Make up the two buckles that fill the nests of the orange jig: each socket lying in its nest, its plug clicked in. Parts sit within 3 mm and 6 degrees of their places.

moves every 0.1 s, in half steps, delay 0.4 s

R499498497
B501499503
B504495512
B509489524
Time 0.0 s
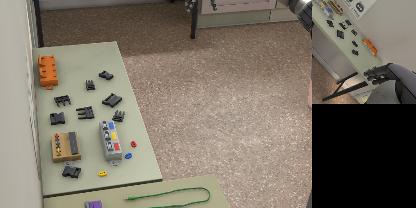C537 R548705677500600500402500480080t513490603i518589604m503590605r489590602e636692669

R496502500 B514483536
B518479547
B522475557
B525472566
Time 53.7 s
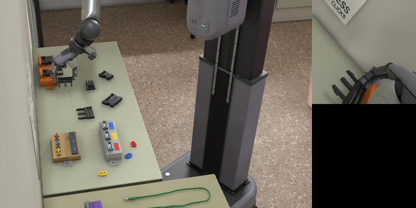C537 R428747625499600499401499483044t513509604i520567606m505566605r492534549e457663691

R517542587500540500500
R514556571501534498500
R511560550503524499500
R506554528502514501500
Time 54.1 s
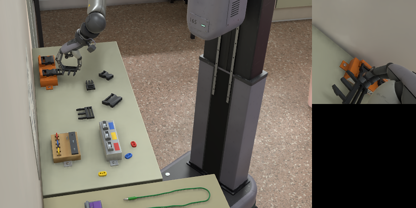C537 R431747641499600500400499509044t513509604i520567606m505566605r492535547e462667704

R504538512
R502522504500502500500
hold
hold
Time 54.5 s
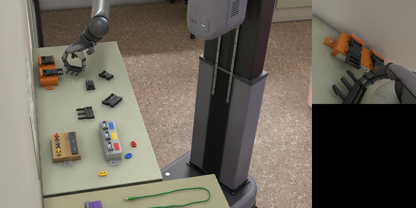C537 R433756653500600500404500527044t513509604i520567606m505566605r492535547e466673710

hold
hold
Rt500510499i500496499m500495499
R501500498t500499500i500499500m500499500
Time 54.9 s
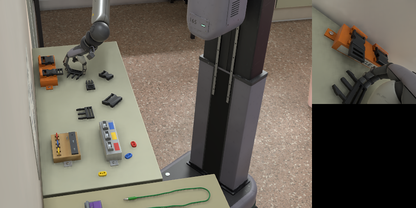C537 R433760654500600500404500529044t513509604i520567606m505566605r492535547e464672708

Rt500499500i500502500m500502500
Rt500498500i500503500m500503500
Rt500497500i500504500m500504500
R500498500t500493500i500508500m500509500r500499502
R500488500t500492500i500511500m500514500r500499504
R500476500m500514499r500499506
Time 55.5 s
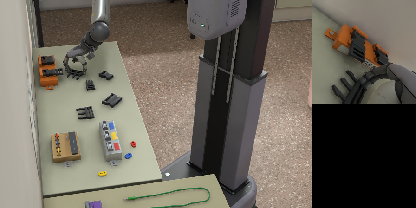C537 R433760653500600500404500529048t512507604i520568605m505568605r492535547e464672707

R503462499500494500500m500505500
R503454499500486500500i500501500m500499500r500500504
R503452499500472500500
R501458498500458500500e571570570
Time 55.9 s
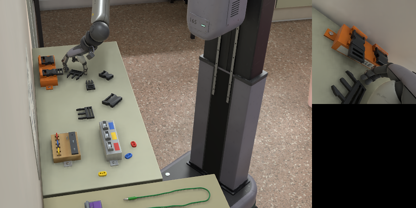C537 R433760654500600500404500529066t512500604i520578606m505579605r492534550e464672708

R501472498500436500500e583570568
R501486498500414500500e587556564
R502496501500392500500
R502498501499378502500
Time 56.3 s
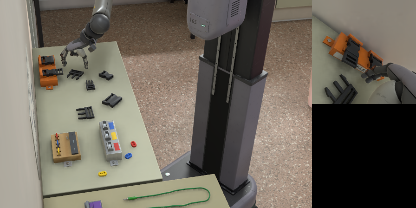C537 R433753654500600500402500520070t512498604i520581606m505581605r492534555e470678716

R501498503500378504500
R497496501500384504500
R496496500500392504500
R497496498499396502500
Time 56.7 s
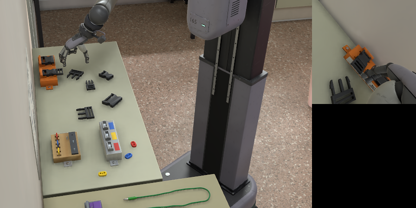C537 R434750653502600500404502470070t512498604i520580606m505581605r492534555e484687727

R498496496499398502500
R500496496497394501500
R502496494497380501500
R502496494497368501500
